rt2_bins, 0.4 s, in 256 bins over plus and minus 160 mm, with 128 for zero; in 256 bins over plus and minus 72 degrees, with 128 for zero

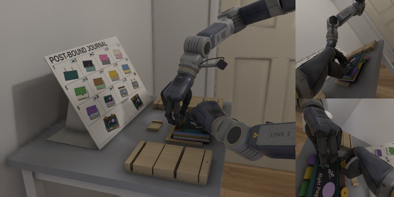R 441 38 54, 0 0 -100, 39 92 0, 15, tips 9 31 123, 25 61 125, 5 61 125, -10 42 56, -22 41 51. L 366 48 56, 39 -60 -70, -39 58 -72, 11, tips 15 -34 124, 23 -61 125, 6 -60 125, -10 -40 66, -21 -39 60. Base. Camera 280 813 414, 30 -89 -34, -95 -31 -3

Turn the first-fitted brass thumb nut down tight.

0 128 128 128 128 128 81 255 130 129 128 128 128 128 128 128 128 128 129 127 128 129 128 128 128 128 128 128 128 162 128 128 128 128 128 128 128 128 128 128 128 128 128 128 128 128 128 128
